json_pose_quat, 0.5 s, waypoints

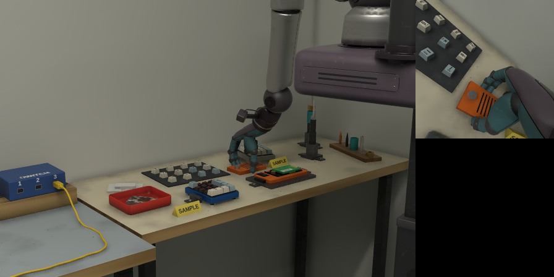R 539 -229 835, 0 0 -100, 98 -21 0, 53, tips 15 12 124, 24 80 125, 6 80 125, -10 40 59, -21 40 54. Base. Camera -442 1091 1311, 63 -74 -24, -76 -65 0
{"arm": {"position": [0.539, -0.229, 0.835], "rotation": [0.001, 0.777, 0.630, -0.001], "gripper": 0.053, "thumb": [0.015, 0.012, 0.124], "index": [0.024, 0.080, 0.125], "middle": [0.006, 0.080, 0.125], "ring": [-0.010, 0.040, 0.059], "little": [-0.021, 0.040, 0.054]}, "base": [0.000, 0.000, 0.000]}

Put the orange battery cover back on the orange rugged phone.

{"arm": {"position": [0.539, -0.229, 0.848], "gripper": 0.039, "thumb": [0.015, 0.020, 0.123], "index": [0.024, 0.076, 0.125], "middle": [0.006, 0.075, 0.124], "ring": [-0.011, 0.043, 0.056], "little": [-0.021, 0.041, 0.052]}, "base": [0.000, 0.000, 0.001]}
